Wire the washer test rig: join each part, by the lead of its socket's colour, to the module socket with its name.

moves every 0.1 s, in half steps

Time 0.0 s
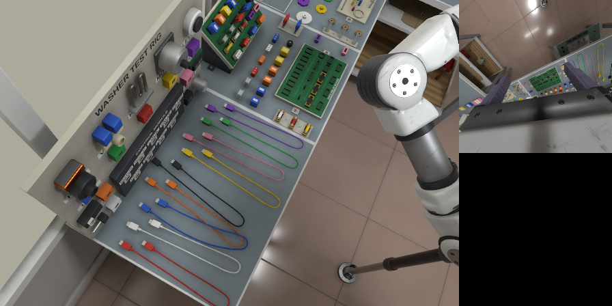C567 R657665385500600500432500426110e582631342

hold
hold
R501504502498500496500
R499510503498498492500e490506493
R500518504498496486500e483508488
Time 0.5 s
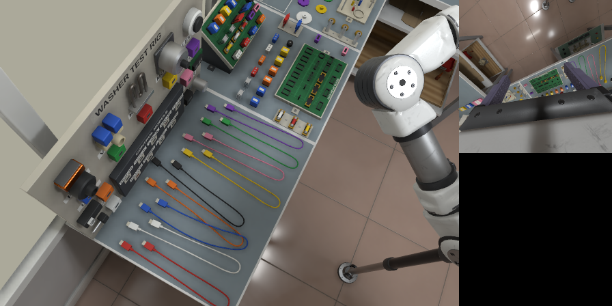C567 R657666386504600499433502426110e581632342

R501522506496496482500e477510484
R501526511495494476500e470518483
R500528513497492470500e465524477
R499530516497488464500e459526468
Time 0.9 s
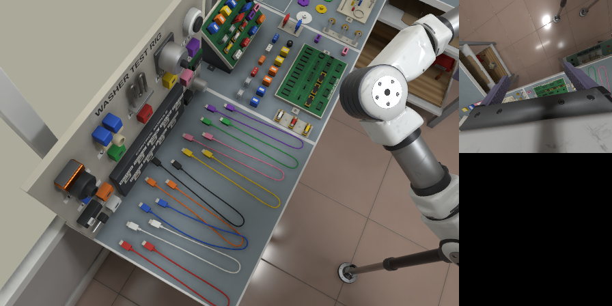C567 R657672388522597497438512422110e575636338

R498528519498484459500e457530465
R496526524499480454500e451534457
R492522530501478451500e448540449
R484514536504472447500e449542442
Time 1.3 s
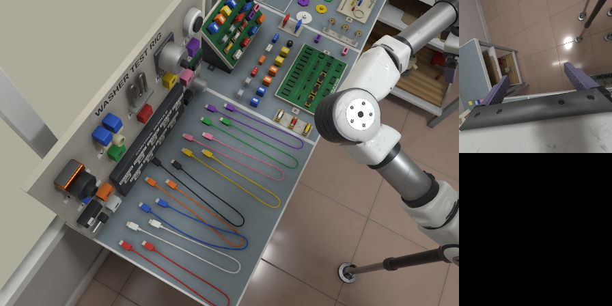C567 R656676394553585502457529415110e565642330

R474506543507466444500e447548434
R460500552511460442500e450546426
R443494557513454443500e454548420
R423490562515448442500e457552412
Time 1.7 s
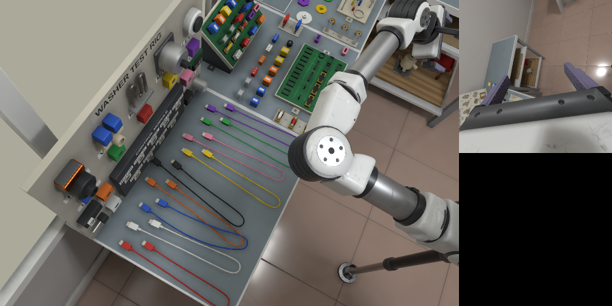C567 R647676405578556528500545411110e555652315

R400486564516440444500e462558409
R372486562517434446500e468558402
R346490554518428450500e476560396
R323500541517424452500e484556395
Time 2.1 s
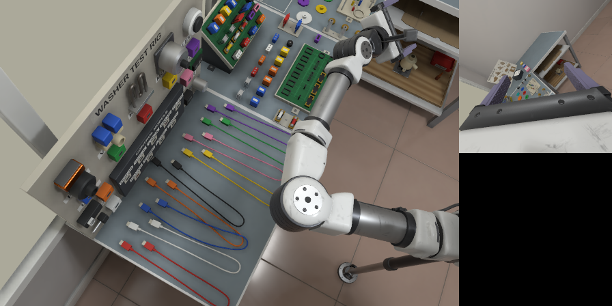C567 R619674417569520569557543430110e548664295

R303512523515420457500e492556393
R287526502511416462500
R282540478507414464500
R281554452504416467500e517556404
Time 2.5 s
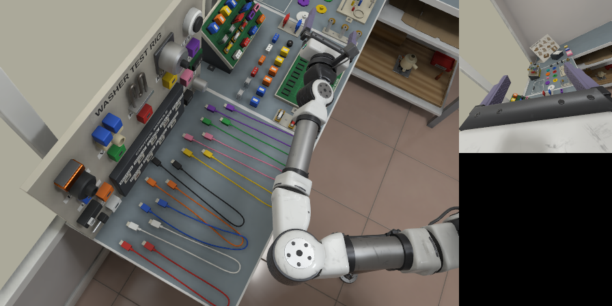C567 R575680416520501598595525480110e547675273

R290570428499416470500e523558408
R304582406494418472500e528552410
R324590388490422474500e533544419
R349596374489428476500e536542426
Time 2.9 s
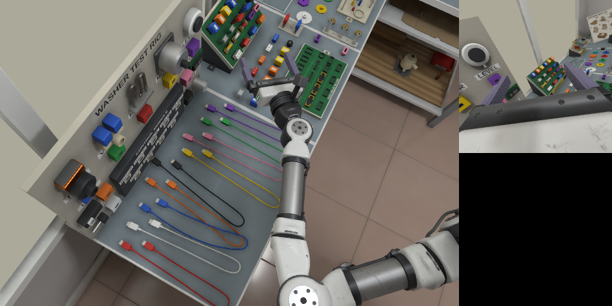C567 R535698396464507593593506535110e553687254

R372598368487432477500e538542434
R398596367485438476500e538538440
R421592369484444479500e537534447
R443584377484450481500e534528455
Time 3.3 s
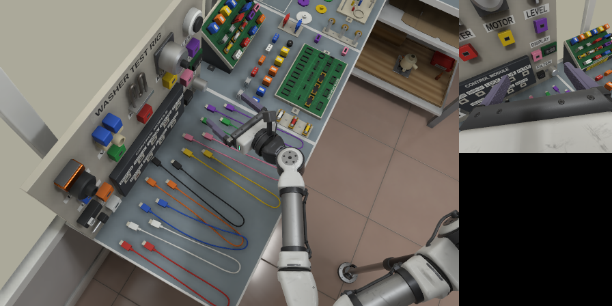C567 R515718368431524569570498571110e561695240

R460576391484458481500e531526463
R473564404485464483500e528522469
R484554419487472486500e525520477
R491542438490478489500e518514483
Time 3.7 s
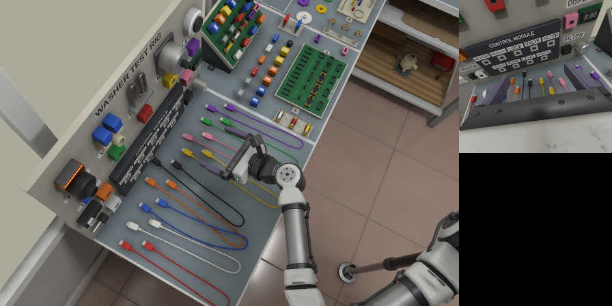C567 R509730349421539548551499586110e568700233

R495530456492484493500e513510490
R499518474496490495500
R499506489
hold
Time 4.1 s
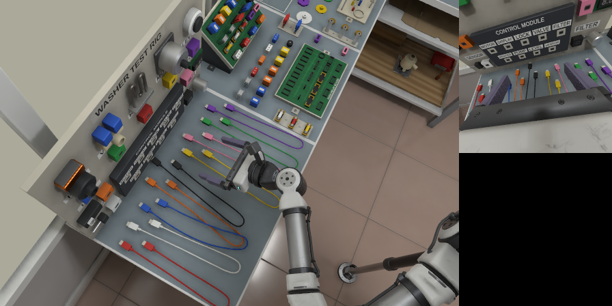C567 R509734344420542542546500589110e570702231

hold
hold
R485526500497504493460
R470552501492506488460
R458570504491508485460
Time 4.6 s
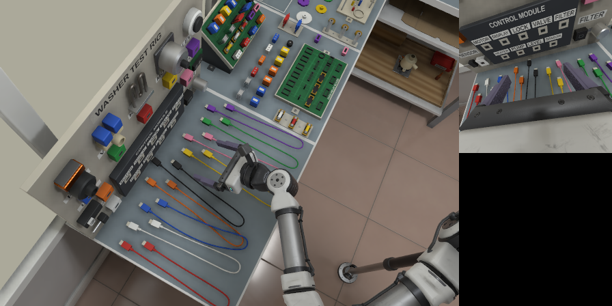C567 R505741345423548542548500587100e568700232

R458574504490510483460
R463564502492510484460
R474544501494506487460
R487522501497502493463
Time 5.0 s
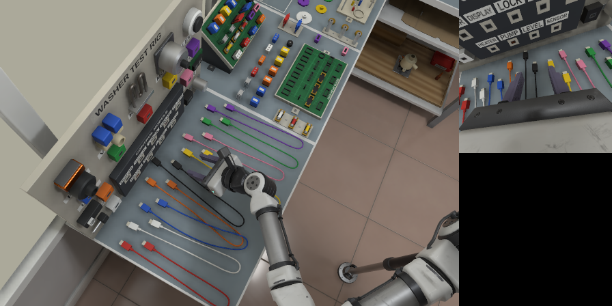C567 R498752346431557544553500585043e564697236

hold
hold
hold
R478518510500502500500
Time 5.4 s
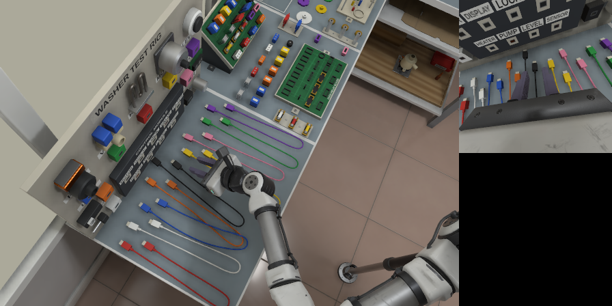C567 R497753346431558544553500585027e564696237

R457538522500504500500
R446556525e485534544
R447564523e488540545
R457558518
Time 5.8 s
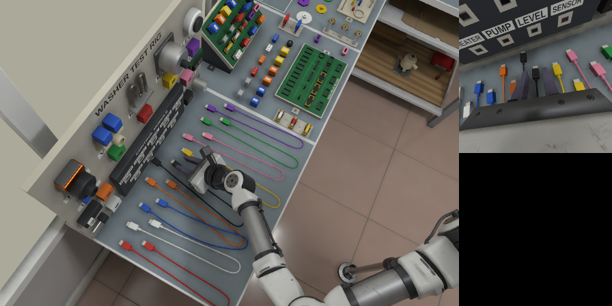C567 R486764351432558545555499584027e561701245

R472548511
R485536505
R492528502
R496514502
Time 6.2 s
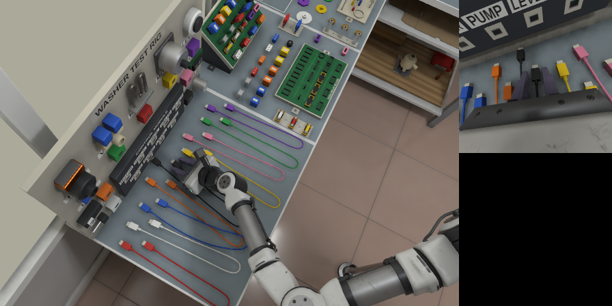C567 R483771352432558545554500584027e560706250

R498506501
hold
hold
R500500500500502500473
hold
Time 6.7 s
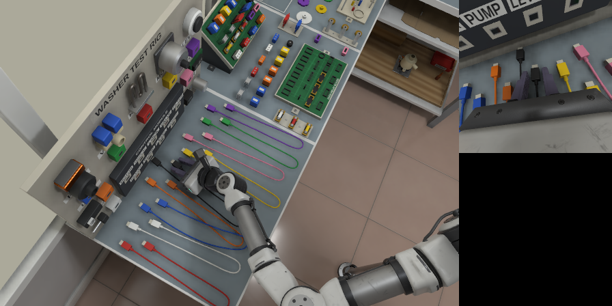C567 R483771352432558545555499583027e560706250

hold
hold
hold
hold
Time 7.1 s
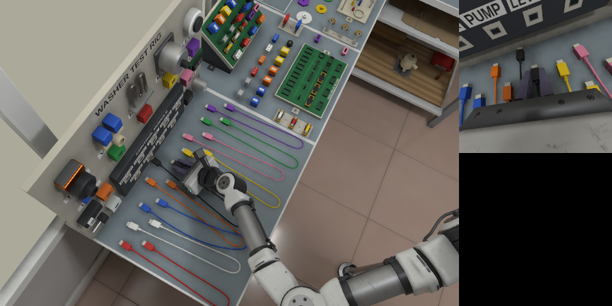C567 R483771352432558545555499583016e560706250

hold
hold
R505484497
R519452493
R527420492500498500500
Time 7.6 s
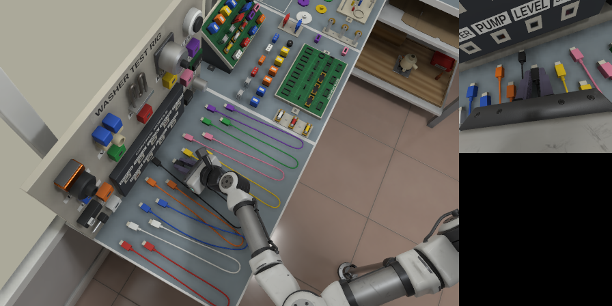C567 R486765351432558545555500583016e560704248

R528402494500496500500
R523394493e496440473
R522390494500498500500e497436475
R522390496500496500500
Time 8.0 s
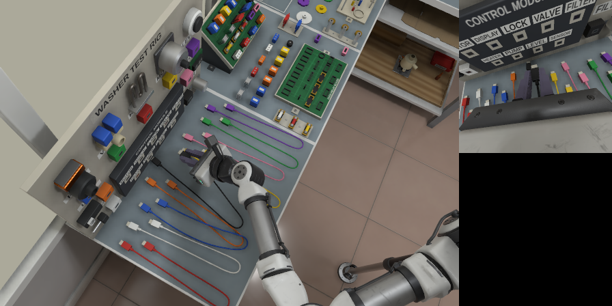C567 R491743350431558544553500585016e559691241

R526392503500496500500
R530408526500496500500
R537436560500496500500
R540472590501496502500
